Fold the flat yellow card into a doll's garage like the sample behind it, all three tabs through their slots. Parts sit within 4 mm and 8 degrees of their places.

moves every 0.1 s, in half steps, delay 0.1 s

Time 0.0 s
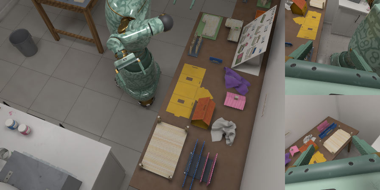C562 R467771415543551426413501450110e510742485 L544799576461556427411497545110e545804676

hold
B500497499
B500490497
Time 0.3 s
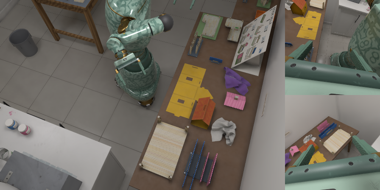C562 R467771415543551425413501450110e510742485 L544799576461556427411497545110e545804676

B501481493
R498502494 B501471490
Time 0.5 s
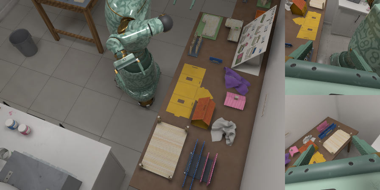C562 R466771413543551425413501451110e509742483 L544799574461556427411497545110e545804674

B501462487
B501455485
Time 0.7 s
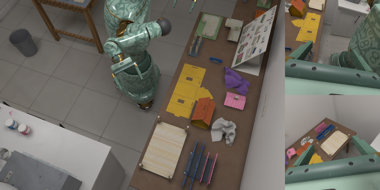C562 R462771406541551425412501452110e507742477 L542799565460556427412497547110e545804667

L496498498 B501449483
B501445481
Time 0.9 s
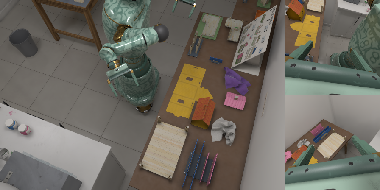C562 R454771394539551423411501455110e500742461 L539799550458556429413497549110e545804650

B501442480
B501442480
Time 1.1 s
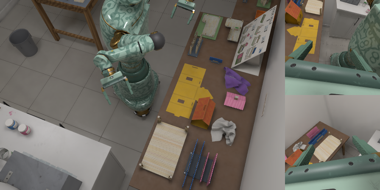C562 R446771382537551422409501458110e494742448 L535799535456556430415497552110e544804635

B501443481
B501446482
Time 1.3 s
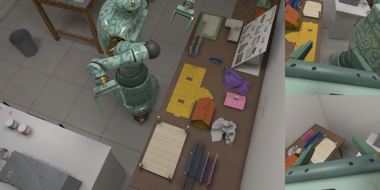C562 R438771370535551421408501460110e487742435 L531799521454556431416497554110e543804621

B501451483
B500458485
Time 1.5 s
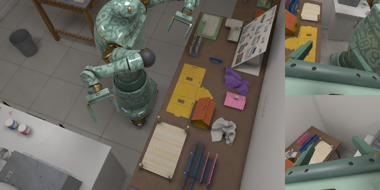C562 R432771362533551421408501462110e484742429 L528799511452556432417497556110e543804614

B500466488
B501474491
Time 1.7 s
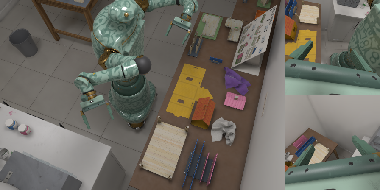C562 R425772354532551420407501464110e479742419 L525799501451556433418497558110e541804603

B501484495
hold
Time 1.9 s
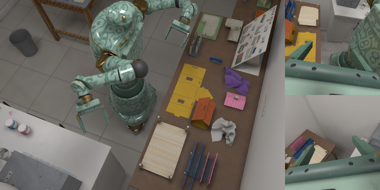C562 R421772349531551420406501465110e475742411 L523799495450556434419497559110e540804594

hold
hold
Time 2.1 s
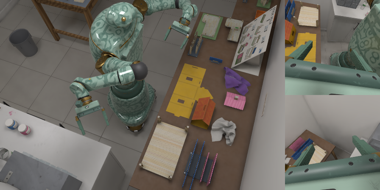C562 R422771349531551420406501465110e475742411 L523799495450556434419497559110e540804594

R498500501
hold
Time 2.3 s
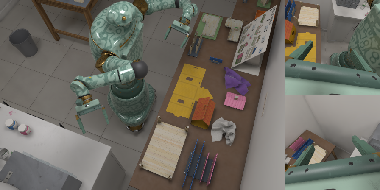C562 R422771350531551420406501465110e475742411 L523799496450556434419497559110e540804594

hold
hold
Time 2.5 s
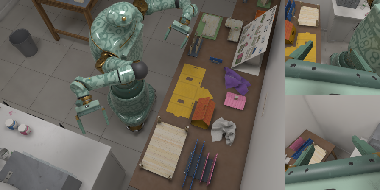C562 R422772349531551420406501465110e475742411 L523799495450556434419497559110e540804594

hold
hold
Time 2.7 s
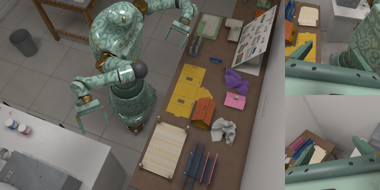C562 R422771349531551420406501465110e475742411 L523799495450556434419497559110e540804594

R493502504504504502500
R460516530523518514500
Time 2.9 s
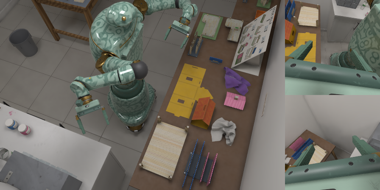C562 R421772349530551420406501465110e475742411 L523799495450556434419497559110e540804594

R425528560545534527500
R409522582554546532500
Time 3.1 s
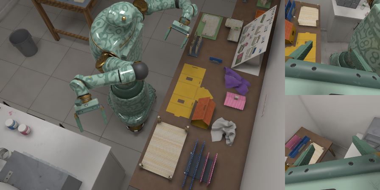C562 R414775355516565426403497476110e476745410 L523799495450556434419497559110e540804594

R408508593553554533500
R416490602546556534500
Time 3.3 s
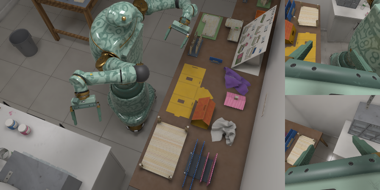C562 R407776362501576435401491488110e476746409 L523799495450556434419497559110e540804594

R426476607540556534497e512546477
R437464610536558535500
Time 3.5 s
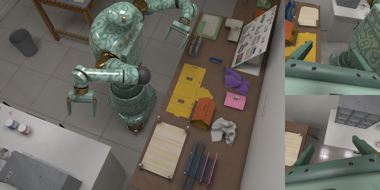C562 R397774376475585453403477510107e478752407 L523799495450556434419497559110e540804594

R448456611533558535500
R465448612527556535500
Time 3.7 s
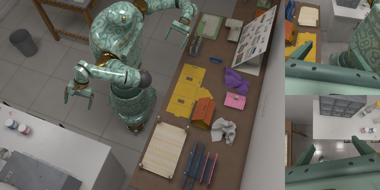C562 R393770384461586466408467522107e478755405 L523799495450556434419497559110e540804594

R479442613525556534500
R492436613520556533500e495544473
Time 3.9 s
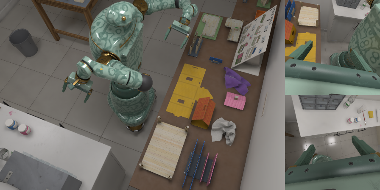C562 R390765396446583483418454535107e479759403 L523799495450556434419497559110e540804594

R504434608518556532500
R517434605516554534500
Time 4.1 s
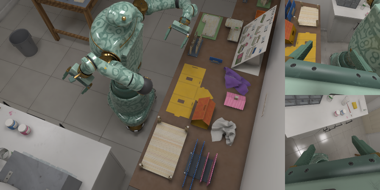C562 R390758407436576499432443546107e479763401 L523799495450556434419497559110e540804594

R530432604515554535500
R541434602510552533500
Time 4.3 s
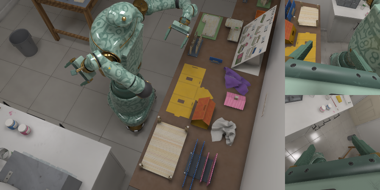C562 R392752418428568516449433554107e478767399 L523799495450556434419497559110e540804594

R553438597508552533500e479538470
R564442592508550533500e478536472
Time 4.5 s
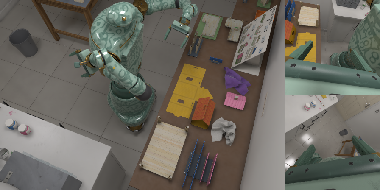C562 R398743430425556535473425561107e476773395 L523799495450556434419497559110e540804594

R573446587506550534497e476534473
R581452584505548533500e476534473
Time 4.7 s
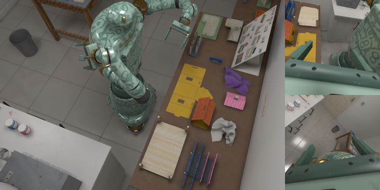C562 R406738439426546549493422562104e474776393 L523799495450556434419497559110e540804594

R587458578503546534500
R593464573502546533500
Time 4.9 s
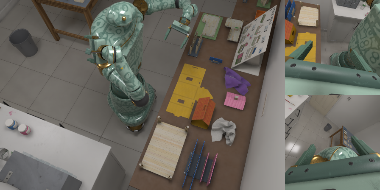C562 R412734445429539558507421561104e473778392 L523799495450556434419497559110e540804594

R600470567501546531500
R608478563501546531500
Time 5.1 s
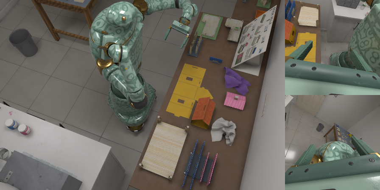C562 R425730454436529572530424558104e470781389 L523799495450556434419497559110e540804594

R609486559499544533500e470514478
R611494552498542531500
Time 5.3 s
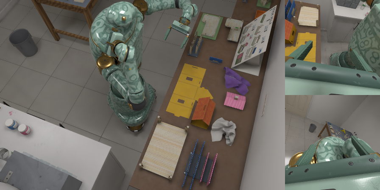C562 R433729459443524579543427553104e469782388 L523799495450556434419497559110e540804594

R614500546498542531497
R616508542498542531500
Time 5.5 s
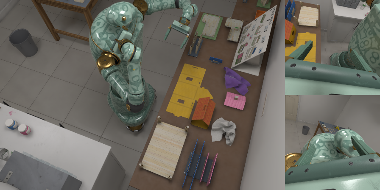C562 R444728464452519586558433547104e466783386 L523799495450556434419497559110e540804594

R608514536497538527500
R570510519499524517500
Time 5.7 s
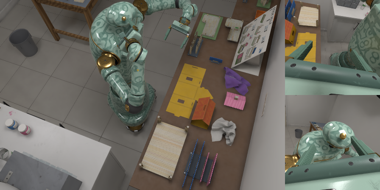C562 R456729468463515592571441538101e465784385 L523799495450556434419497559110e540804594

R528504508
R504500502
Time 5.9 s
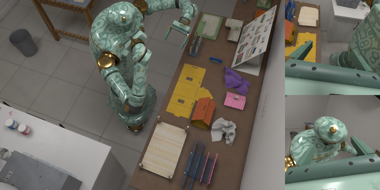C562 R462730470468513594576444534101e464785384 L523799495450556434419497559110e540804594

hold
hold
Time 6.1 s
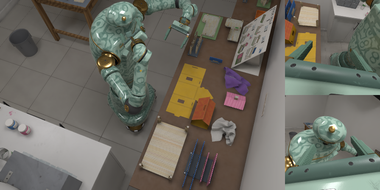C562 R463730470468513594576444533101e464785384 L523799495450556434419497559110e540804594

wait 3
R497498503
hold
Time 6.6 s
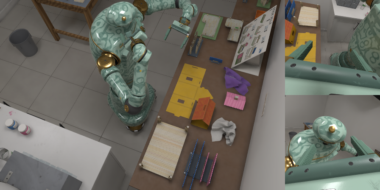C562 R463730470469513594576444533101e463785384 L523799495450556434419497559110e540804594

R497498500
hold
